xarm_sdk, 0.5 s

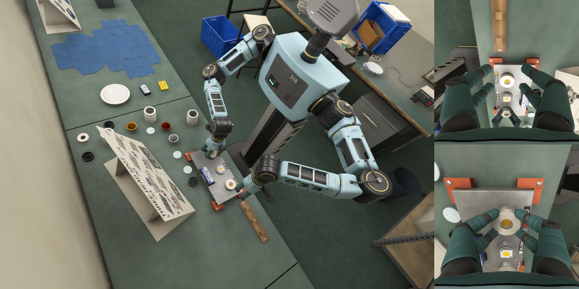R 420 36 58, 2 1 -100, -100 -1 -2, 22, tips 20 -18 129, 19 20 130, -19 22 130, -19 -22 130. L 416 285 153, 1 0 -100, 100 1 1, 46, tips 19 31 131, 19 -31 131, -19 -32 131, -19 31 131. Base. Camera 801 388 944, -41 -36 -84, -85 50 19
right.set_servo_cartesian([420.1, 35.8, 58.1, -179.0, 0.7, -89.4])
right.set_gripper_position(165)
right.move_thumb(19.8, -18.2, 128.9)
right.move_index(18.6, 19.6, 129.6)
right.move_middle(-18.6, 21.7, 130.2)
right.move_ring(-18.6, -21.5, 130.0)
left.set_servo_cartesian([416.4, 285.2, 152.8, 179.6, -0.1, 90.5])
left.set_gripper_position(349)
left.move_thumb(18.9, 30.9, 130.8)
left.move_index(18.6, -31.1, 130.9)
left.move_middle(-18.6, -31.5, 131.0)
left.move_ring(-18.6, 31.2, 131.4)
base.move(0.0, 0.0, 0.0)

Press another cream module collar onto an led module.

right.set_servo_cartesian([420.5, 36.6, 58.0, -179.9, 0.2, -89.4])
right.set_gripper_position(44)
right.move_thumb(18.6, 11.6, 111.1)
right.move_index(18.6, -26.3, 94.6)
right.move_middle(-18.6, -26.3, 94.2)
right.move_ring(-18.6, 26.6, 94.2)
left.set_servo_cartesian([419.2, 286.1, 151.5, 179.8, -0.1, 90.5])
left.set_gripper_position(351)
left.move_thumb(19.5, 31.3, 130.8)
left.move_index(18.6, -31.5, 130.9)
left.move_middle(-18.6, -31.9, 130.8)
left.move_ring(-18.6, 31.1, 131.5)
base.move(0.0, 0.2, 0.0)
